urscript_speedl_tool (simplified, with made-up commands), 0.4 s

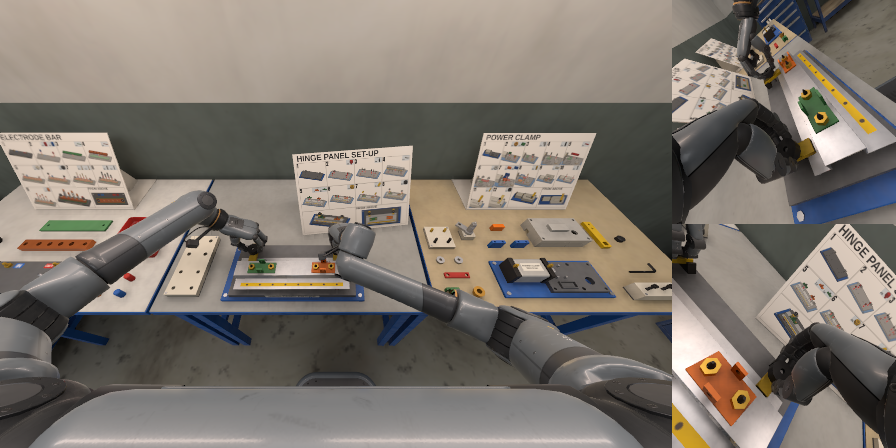R 4 634 393, -1 100 0, -28 0 96, 26, tips 16 26 123, 26 70 125, 6 67 124, -14 42 57. L -276 634 395, 0 100 1, -99 0 -11, 26, tips 17 -22 123, 25 -66 125, 6 -64 124, -13 -42 56. Base. Head 0 52. Camera 716, 0 79 62, 100 0 0

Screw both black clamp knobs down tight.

right: speedl(in_tool([0.002, -0.001, -0.002, -0.02, -0.02, 1.95]), a=5)
right: rq_move(226)
right: set_thumb([0.000, 0.000, 0.000])
right: set_index([0.000, 0.000, 0.000])
right: set_middle([0.000, 0.000, 0.000])
right: set_ring([0.000, 0.000, 0.000])
left: speedl(in_tool([0.002, -0.001, -0.001, 0.02, 0.01, 1.93]), a=5)
left: rq_move(224)
left: set_thumb([0.000, 0.000, 0.000])
left: set_index([0.000, 0.000, 0.000])
left: set_middle([0.000, 0.000, 0.000])
left: set_ring([0.000, 0.000, 0.000])
set_base([0.000, 0.000, 0.000])
set_head([0.00, 0.00])
